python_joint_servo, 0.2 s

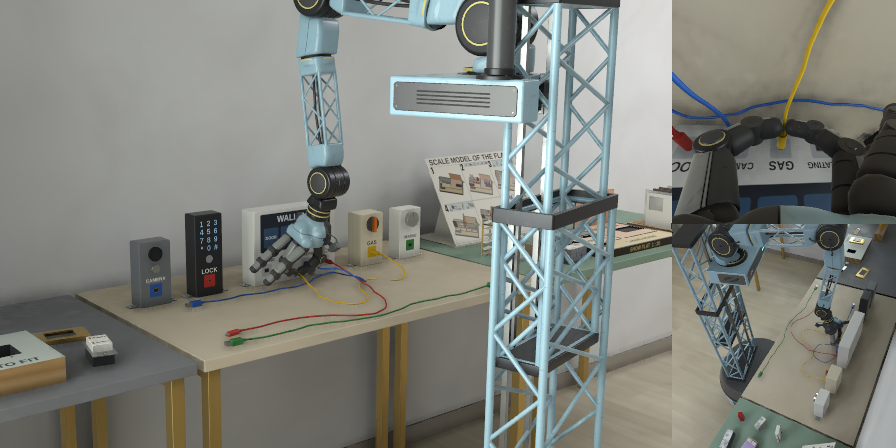R joints 3 76 1 113 -1 -31 -83, 630 -10 29, 38 1 -93, 15 99 7, 2, tips 0 -14 158, 30 125 157, 0 11 161, -30 125 156. Torso joints 782. Base. Camera -912 1798 638, 60 -77 -20, -79 -62 1
arm.servo_j([0.051, 1.333, 0.022, 1.965, -0.009, -0.541, -1.448])
arm.gripper.move(0.002)
arm.move_thumb(0.000, -0.014, 0.158)
arm.move_index(0.030, 0.125, 0.157)
arm.move_middle(0.000, 0.011, 0.161)
arm.move_ring(-0.030, 0.125, 0.156)
torso.move(0.782)
base.move(0.000, 0.000, 0.000)

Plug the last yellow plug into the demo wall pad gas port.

arm.servo_j([0.022, 1.324, 0.007, 1.968, 0.019, -0.532, -1.451])
arm.gripper.move(0.000)
arm.move_thumb(0.000, -0.012, 0.158)
arm.move_index(0.030, 0.125, 0.156)
arm.move_middle(0.000, 0.005, 0.160)
